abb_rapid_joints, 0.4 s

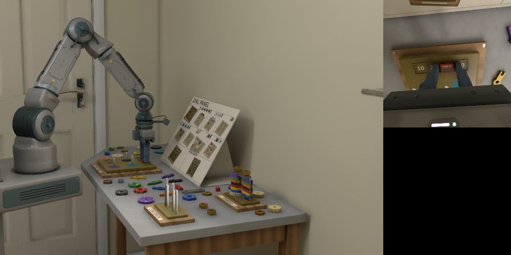R joints -23 32 -42 122 35 39 -23, 471 -84 42, 0 0 -100, -34 -94 0, 35. Torso joints 443. Base. Camera -708 -1624 513, 67 72 -18, 74 -68 1
MoveAbsJ [-23.0,32.4,-42.0,121.6,35.1,38.6,-22.9], vmax, fine, tool0;
g_MoveTo 34.8;
Set_torso [443.2];
Set_base [0.0,0.0,0.0];

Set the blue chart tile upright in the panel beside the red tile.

MoveAbsJ [-26.1,31.0,-45.2,121.4,33.8,40.8,-22.3], vmax, fine, tool0;
